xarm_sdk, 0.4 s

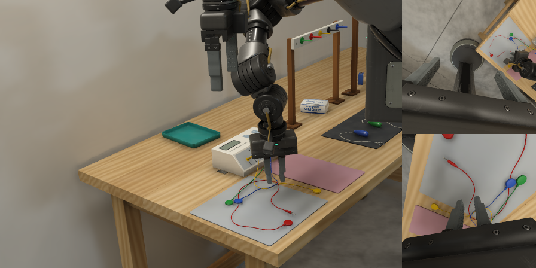R 348 -236 66, -1 -9 -100, 95 30 -4, 22. L 382 62 427, 0 0 -100, 0 -100 0, 110. Camera 127 1011 713, 29 -88 -38, -96 -28 -8
right.set_servo_cartesian([348.0, -235.6, 65.9, -177.8, 4.6, 107.4])
right.set_gripper_position(167)
left.set_servo_cartesian([382.1, 62.0, 426.9, -180.0, 0.0, 0.1])
left.set_gripper_position(850)

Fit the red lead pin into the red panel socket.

right.set_servo_cartesian([320.6, -192.8, 52.5, -179.4, -2.8, 139.4])
left.set_servo_cartesian([382.1, 61.8, 426.7, -180.0, 0.0, 0.1])
